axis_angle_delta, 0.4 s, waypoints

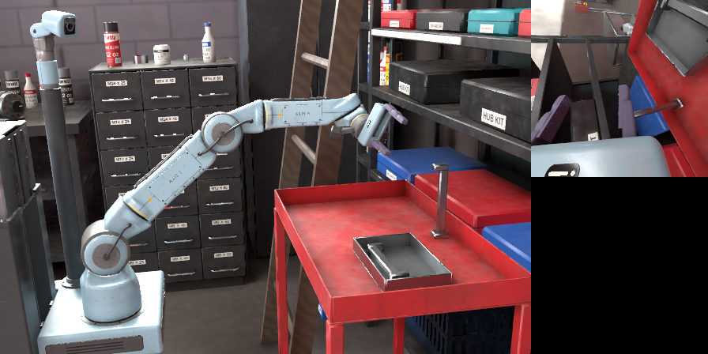R 735 -135 1030, 22 -92 -31, -37 22 -90, 72. Base. Camera 286 -1366 1349, 13 95 -28, 99 -14 -4

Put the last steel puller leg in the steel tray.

position: 2.5 3.7 -0.2; rotation: -0.45 0.73 0.52 22.1
